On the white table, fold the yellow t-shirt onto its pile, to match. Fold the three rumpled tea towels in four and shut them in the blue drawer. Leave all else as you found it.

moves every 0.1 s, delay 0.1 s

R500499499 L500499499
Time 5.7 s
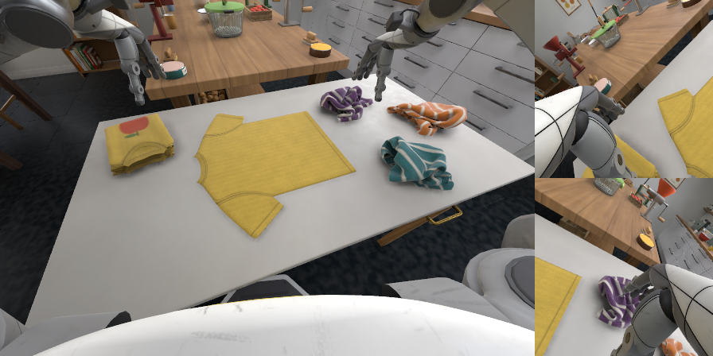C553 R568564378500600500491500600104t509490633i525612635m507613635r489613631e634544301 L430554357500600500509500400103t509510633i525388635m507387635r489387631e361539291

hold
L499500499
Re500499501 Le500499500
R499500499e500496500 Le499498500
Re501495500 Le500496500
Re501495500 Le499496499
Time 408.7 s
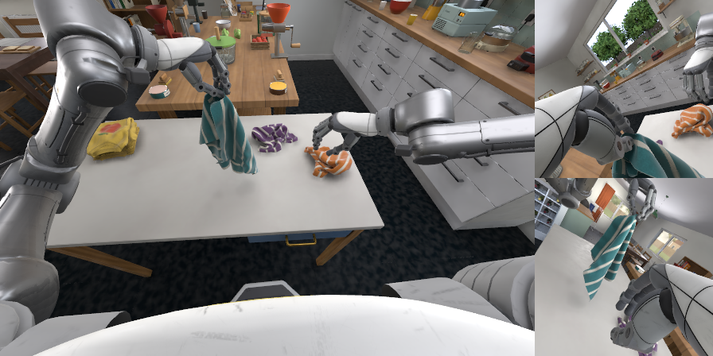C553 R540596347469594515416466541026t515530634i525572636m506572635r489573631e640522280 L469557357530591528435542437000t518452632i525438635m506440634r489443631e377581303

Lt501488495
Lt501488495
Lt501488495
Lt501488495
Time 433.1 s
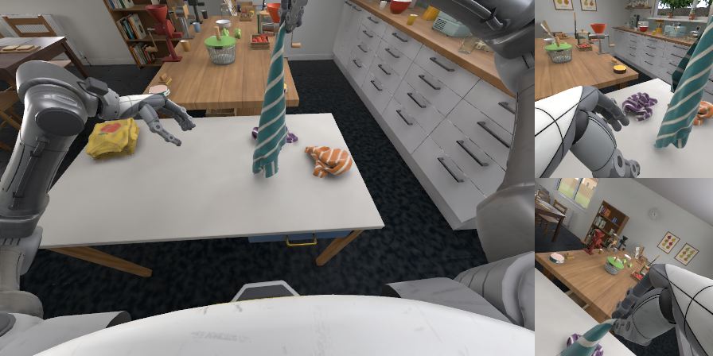C553 R509528373483595527474470592000t517540634i525553635m507556637r489551632e605526325 L440583350557582489482500402054t513484634i525414636m507414636r489414631e363596274

Rt502519493
Rt502519493
Rt502519493
Rt502519493
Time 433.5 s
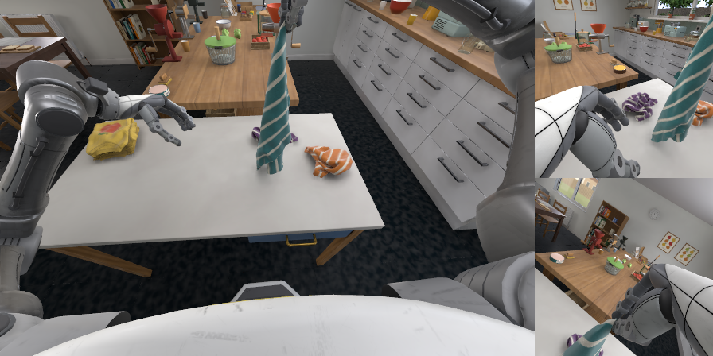C553 R509528373483595527474470592000t517540634i525553635m507556637r489551632e605526325 L440583350557582489482500402054t513484634i525414636m507414636r489414631e363596274

Rt502519493
Rt502519493
Rt502519493
Rt502519493
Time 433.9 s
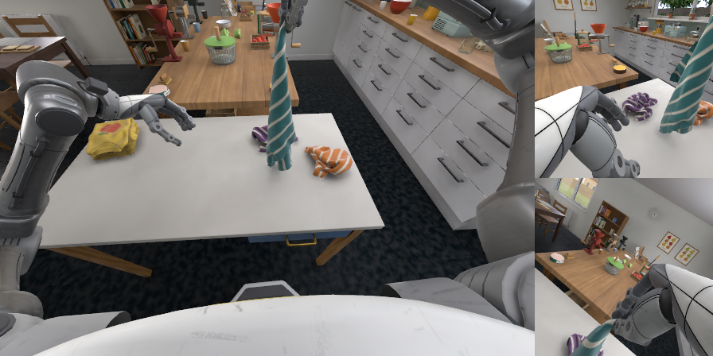C553 R509528373483595527474470592000t517540634i525553635m507556637r489551632e605526325 L440583350557582489482500402054t513484634i525414636m507414636r489414631e363596274

Rt502519493
Rt502519493
Rt502519493
Rt502519493
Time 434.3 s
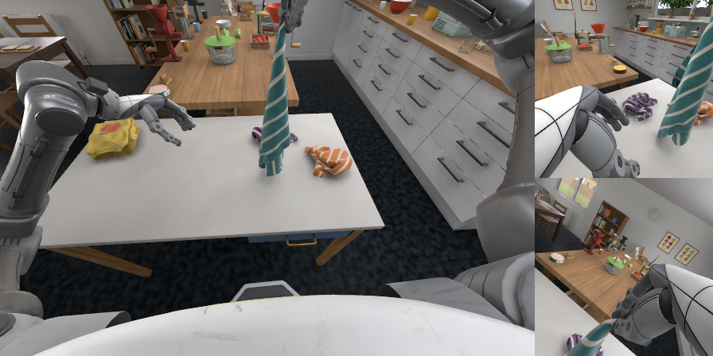C553 R509528373483595527474470592000t517540634i525553635m507556637r489551632e605526325 L440583350557582489482500402054t513484634i525414636m507414636r489414631e363596274

Rt502519493
R500499498500498500500t502519493 L501500499t500496500i500501500m500501500r500502500
R499498498500496500500t502519493 L501501499500499498500t500498500i500502500m500502500
R498498498500494500500t502519493 L501503499500497495500
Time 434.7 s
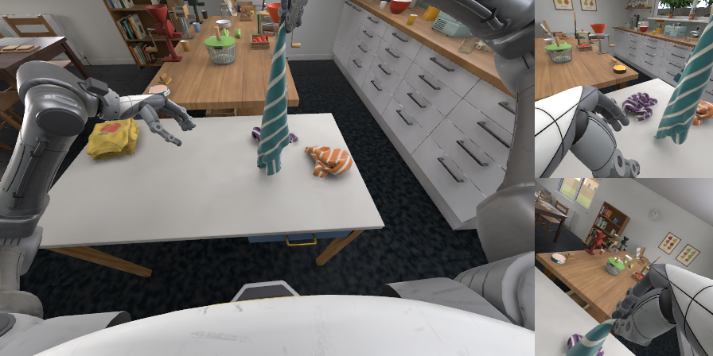C553 R508528372483595526471470591000t517540634i525553635m507556637r489551632e605526325 L440583350558581489482500402051t513482634i525415636m507415636r489415631e363597274

R496498497500491501500t502519493 L500505500500496493500
R495498497501489501500t502519493 L500505500500496492500
R495498497501489500500t502519493 L501506500500496492500
R495498497500489500500t502519493 L501506500500496492500
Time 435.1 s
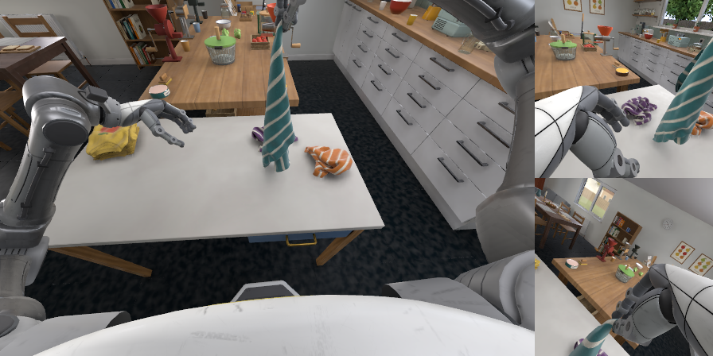C553 R506528372479595524460469586000t517540634i525553635m507556637r489551632e606528325 L440585351566575493487501401050t513482634i525416636m507416636r489415631e364602270

R495498496500489500500t502519493 L501506500500496492500
R495498497500489501500t502519493 L501505500500496492500
R495498497500489501500t502519493 L501505500500496492500e511519491
R495498497500489500500t502519493 L501506500500496492500
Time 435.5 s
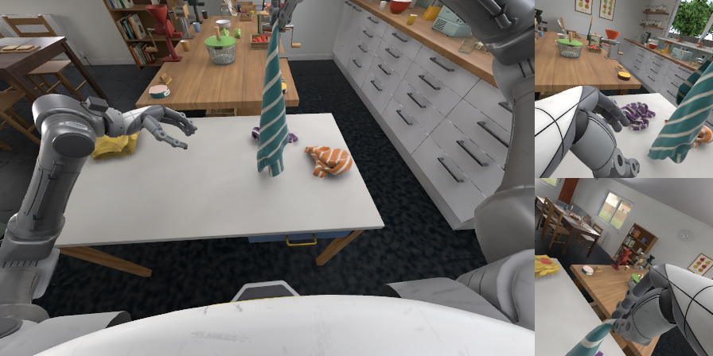C553 R504527371475595520447469579000t517540634i525553635m507556637r489551632e607530325 L440588351574567497493502400050t513482634i525416636m507416636r489415631e367609266

R495498497500489500500t502519493 L501506500500496492500
R495498497500490501500t502519493 L500506500500496492500
R495498497500489501500t502519493 L500506500500495492500
R495498497500489500500t502519493 L501506500500495492500
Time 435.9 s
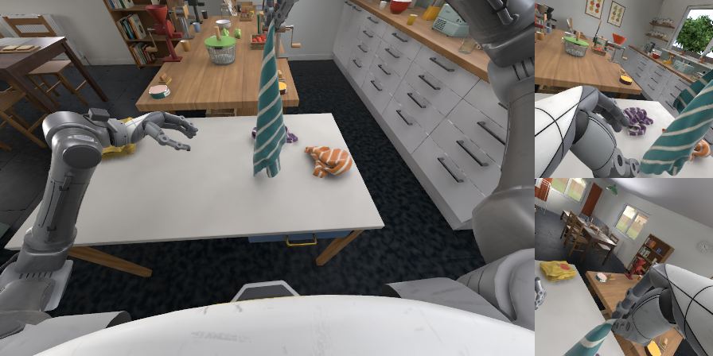C553 R501527370472595516433469568000t517540634i525553635m507556637r489551632e606532325 L440591352583556502501502400050t513482634i525416636m507416636r489415631e372618259

R494498497500489500500t502519493 L502505500501496492500
R495498497500489500500t502519493 L501506500500496492500
R495498497500489500500t502519493 L501506500500496492500
R494498497500490501500t502519493 L501506500500496492500
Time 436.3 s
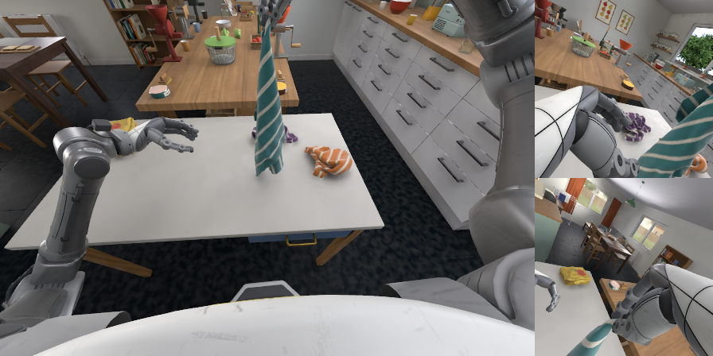C553 R498526369470595511423469556000t517540634i525553635m507556637r489551632e605533327 L441593353589546507507502400050t513482634i525416636m507416636r489415631e377624255

R494498497500490501500t502519493 L501506500500496492500
R495498497500490500500t502519493 L501506500500496492500
R496498497500490500500t502519493 L501505500500496493500
R496498497500492500500t502519493 L500504500500497494500
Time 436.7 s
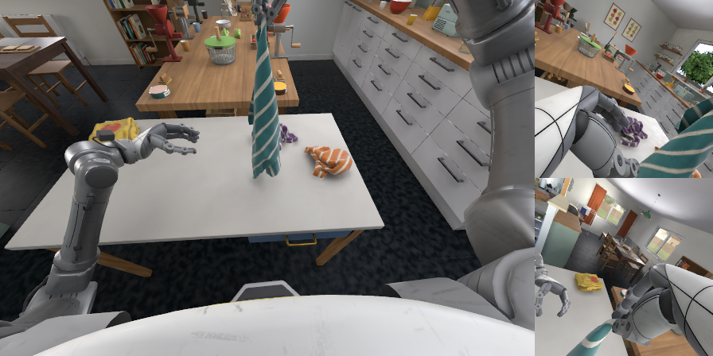C553 R495526368468595506416469544000t517540634i525553635m507556637r489551632e602534329 L441595354593535513513501401050t513482634i525416636m507416636r489415631e383630250

R497498498500494500500t502519493 L501503499500498496500
R499498498500496500500t502519493 L501501499500498497500
R500499498t502519493 L501500499
Rt502519493
